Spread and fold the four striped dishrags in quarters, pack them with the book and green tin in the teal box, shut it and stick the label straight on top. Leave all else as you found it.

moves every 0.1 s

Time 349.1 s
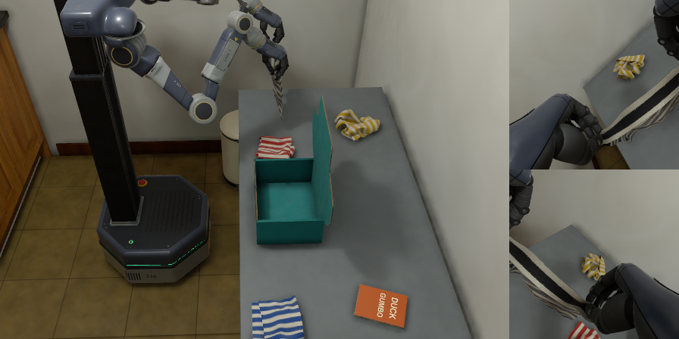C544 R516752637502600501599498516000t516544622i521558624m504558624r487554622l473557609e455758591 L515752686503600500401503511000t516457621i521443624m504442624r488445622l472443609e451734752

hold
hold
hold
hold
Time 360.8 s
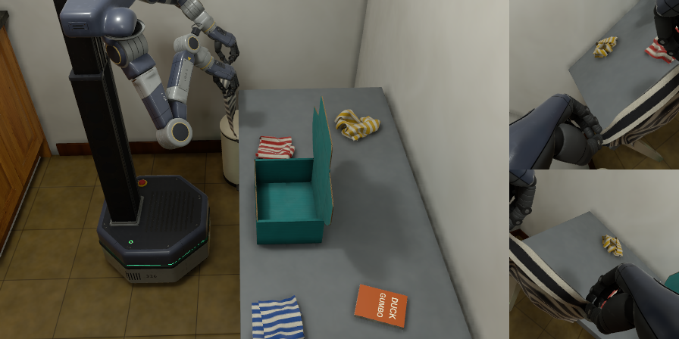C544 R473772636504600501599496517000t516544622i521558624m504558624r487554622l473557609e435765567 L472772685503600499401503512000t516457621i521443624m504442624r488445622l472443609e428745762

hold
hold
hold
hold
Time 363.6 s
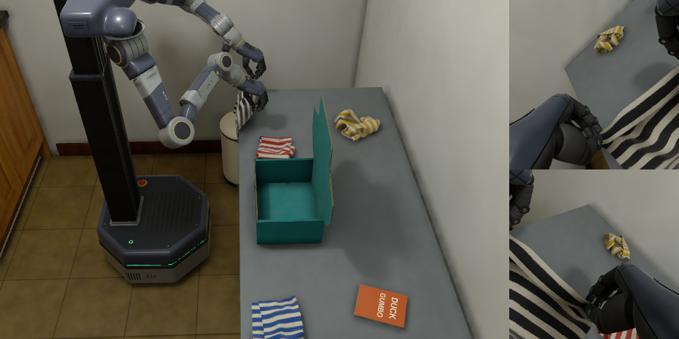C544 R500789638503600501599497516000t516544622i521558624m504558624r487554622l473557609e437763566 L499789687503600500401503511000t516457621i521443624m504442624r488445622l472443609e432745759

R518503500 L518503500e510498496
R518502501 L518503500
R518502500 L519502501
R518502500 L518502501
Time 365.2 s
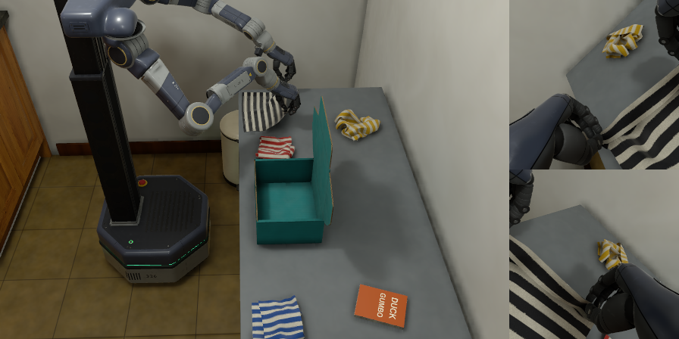C544 R529794638503600501599496516000t516544622i521558624m504558624r487554622l473557609e452754572 L528794687503600499401503511000t516457621i521443624m504442624r488445622l472443609e447741751

L502499500
hold
hold
hold
R497499499 L497500499
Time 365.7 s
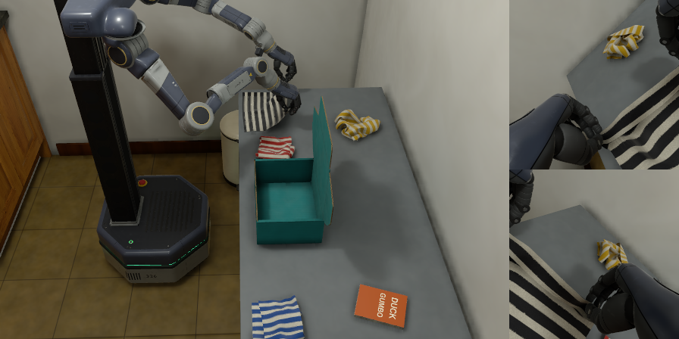C544 R529794638504600501599496516000t516544622i521558624m504558624r487554622l473557609e452754572 L528794687504600499401504511000t516457621i521443624m504442624r488445622l472443609e448741750

R495499499 L494499499
R492498499 L491499499
R490498498 L489499498
R487499498e496501495 L487499498500500501500e497499503
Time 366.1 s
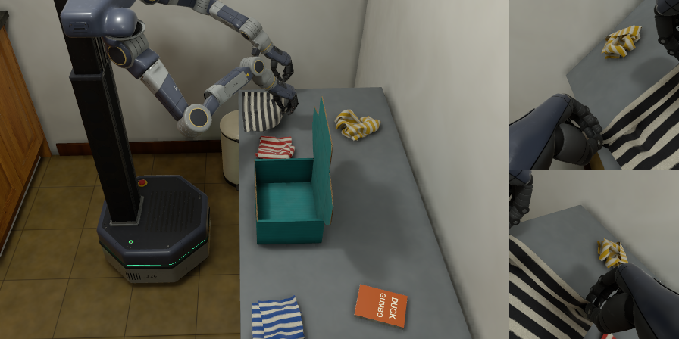C544 R526793638504600501599496516000t516544622i521558624m504558624r487554622l473557609e451755571 L525793687504600499401504511000t516457621i521443624m504442624r488445622l472443609e446742751

R485500498 L485500498e497499503
R484499498 L484499497
R483499498499500501500 L483499498
R483499499 L483500499
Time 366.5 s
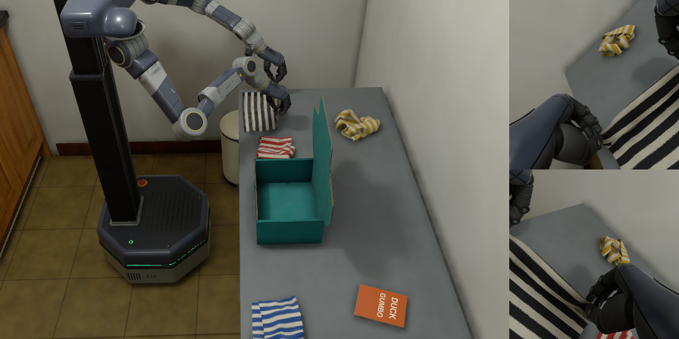C544 R519793637503600500599497516000t516544622i521558624m504558624r487554622l473557609e447757569 L518793686503600499401503511000t516457621i521443624m504442624r488445622l472443609e443743753

R484500499500500500500 L484501499
R484502499 L484501499
R483503499 L483502499
R483503499 L483503499e492503504
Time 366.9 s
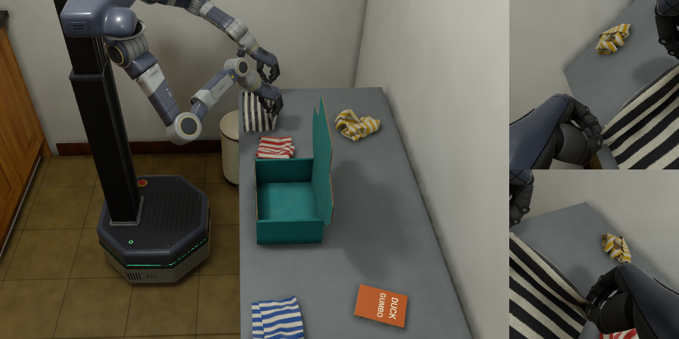C544 R512794637503600500599497516000t516544622i521558624m504558624r487554622l473557609e442760568 L511794686503600499401503511000t516457621i521443624m504442624r488445622l472443609e439746755

R483504499 L483505499e492503504
R484505499 L484505500
R485506499 L485506499
R485508500e490504498 L486507499
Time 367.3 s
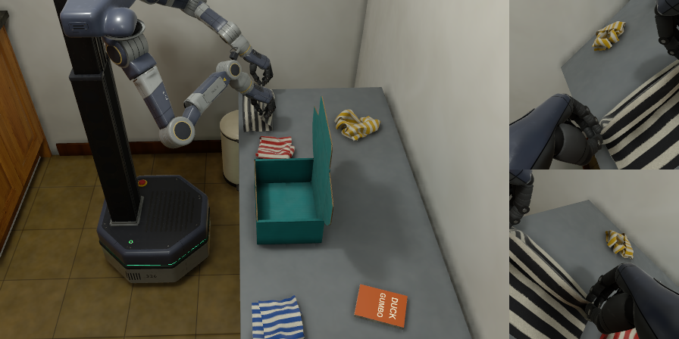C544 R505797637503600500599497516000t516544622i521558624m504558624r487554622l473557609e437764567 L504797685503600499401503511000t516457621i521443624m504442624r488445622l472443609e435748756

R486509500e490504497 L485509499
R487510499 L486510499
R487511499 L488511500
R489511499 L489511500
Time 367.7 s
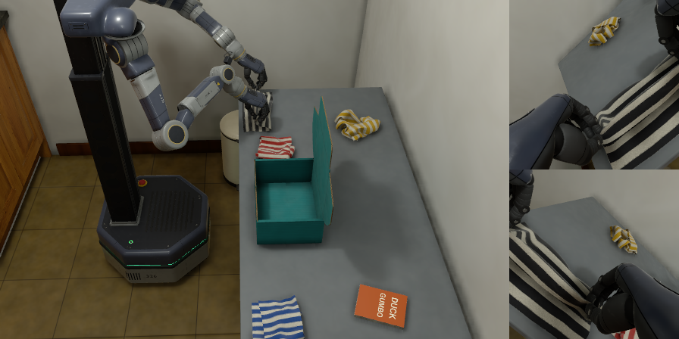C544 R500802637503600500599497516000t516544622i521558624m504558624r487554622l473557609e431766566 L499802685503600499401503511000t516457621i521443624m504442624r488445622l472443609e430751757

R491510499 L490511499
R492509500 L492509499
R493509500 L494508500
R495507499 L495506500
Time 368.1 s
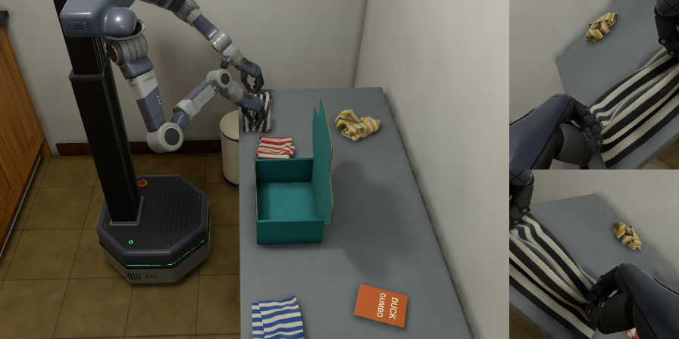C544 R497806637503600500599497516000t516544622i521558624m504558624r487554622l473557609e427768566 L496806685503600499401503511000t516457621i521443624m504442624r488445622l472443609e427753757

R497504499 L496505500
R498502499
hold
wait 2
R498499500 L498499499
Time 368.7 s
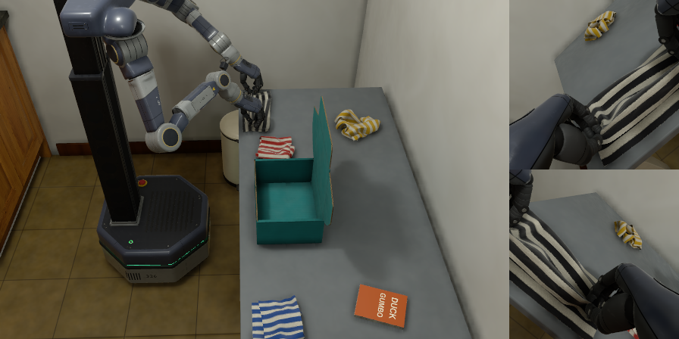C544 R496807636503600500599497516000t516544622i521558624m504558624r487554622l473557609e426769566 L495807685503600499401503511000t516457621i521443624m504442624r488445622l472443609e426753757

R496499500 L496500499
R494500500 L494500500
R493500500 L493499500e500498502
R493500500 L494499499
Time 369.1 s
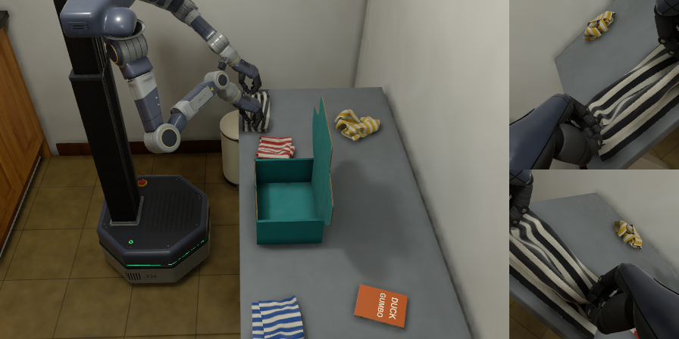C544 R495807637503600500599497516000t516544622i521558624m504558624r487554622l473557609e424769566 L493807685503600499401503511000t516457621i521443624m504442624r488445622l472443609e425753757

R494500500 L496500500
L497500500
hold
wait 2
L498499500
